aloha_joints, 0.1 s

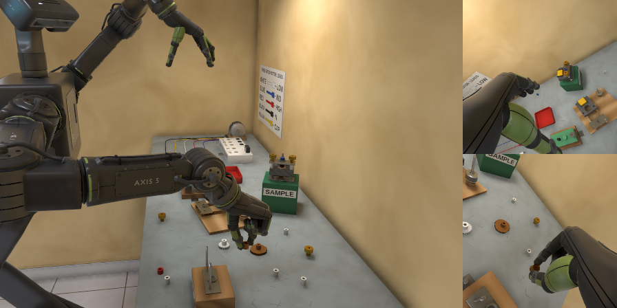R joints 67 88 -72 102 91 -46 -4, 464 -442 116, 4 2 -100, 96 29 4, 2, tips 15 34 125, 16 58 126, 6 44 66, -10 41 59, -22 41 53. L joints 135 9 -86 82 98 -96 75, 424 -46 454, 0 0 -100, -100 0 0, 96, tips 15 12 123, 21 -106 124, 4 -106 125, -13 -107 122, -28 -104 102. Torso joints 429. Base. Camera 234 -1060 530, 28 91 -32, 96 -29 2
[2.365, 0.151, -1.503, 1.438, 1.706, -1.679, 1.301, 1.00, 0.015, 0.012, 0.123, 0.021, -0.106, 0.124, 0.004, -0.106, 0.125, -0.013, -0.107, 0.122, -0.028, -0.104, 0.102, 1.165, 1.538, -1.249, 1.775, 1.591, -0.802, -0.076, 0.02, 0.015, 0.034, 0.125, 0.016, 0.058, 0.126, 0.006, 0.044, 0.066, -0.010, 0.041, 0.059, -0.022, 0.041, 0.053, 0.429, 0.000, 0.000, 0.000]

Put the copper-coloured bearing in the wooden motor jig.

[2.364, 0.151, -1.503, 1.437, 1.705, -1.678, 1.300, 1.00, 0.015, 0.012, 0.123, 0.021, -0.106, 0.124, 0.004, -0.106, 0.125, -0.013, -0.107, 0.122, -0.028, -0.104, 0.102, 1.147, 1.708, -1.241, 1.891, 1.788, -0.806, -0.285, 0.00, 0.016, 0.042, 0.123, 0.017, 0.050, 0.124, 0.006, 0.044, 0.065, -0.010, 0.041, 0.059, -0.021, 0.041, 0.053, 0.429, 0.000, 0.000, 0.000]
